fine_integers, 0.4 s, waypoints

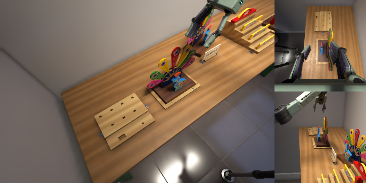R 680 -119 314, 14 55 -82, 97 -24 0, 60. Base. Camera 541 300 602, 44 -35 -83, -72 -68 -9
68049,-11873,31357,-21231,-16608,-6617,6025,0,0,0

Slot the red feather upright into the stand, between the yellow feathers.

64669,-9900,32337,-21231,-16608,-6617,6028,0,-3,-4
